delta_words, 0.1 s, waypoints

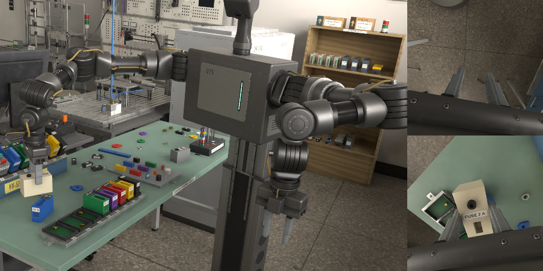R -498 604 1242, 0 100 0, -60 0 80, 48. L 224 519 866, 0 100 0, 83 0 -56, 39. Base. Camera 761, 3 31 95, 100 -9 0

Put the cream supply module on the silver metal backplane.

R right 60 down 3 near 50 cw 36 close 9 L up 1 tipaway 0
